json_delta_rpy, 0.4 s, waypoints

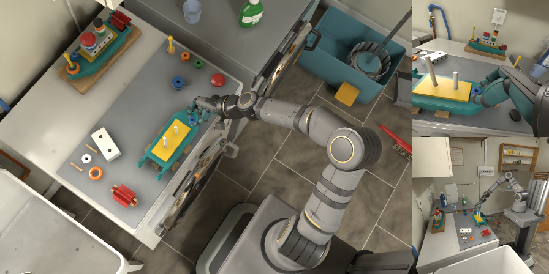R 481 -151 88, 16 51 -85, 95 -30 1, 7, tips 13 26 104, 13 53 105, 5 38 53. Base. Camera 244 220 1264, 14 -28 -95, -82 -57 5

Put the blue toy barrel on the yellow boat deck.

{"arm": {"position": {"x": 0.1, "y": 1.0, "z": -4.8}, "rotation": {"roll": 0.0, "pitch": 0.2, "yaw": -0.2}, "grip": 0.00, "thumb": {"thumb_x": 0.9, "thumb_y": 9.7, "thumb_z": -2.7}, "index": {"index_x": 1.4, "index_y": -9.7, "index_z": -2.8}, "middle": {"middle_x": 0.0, "middle_y": 0.0, "middle_z": -0.1}}}
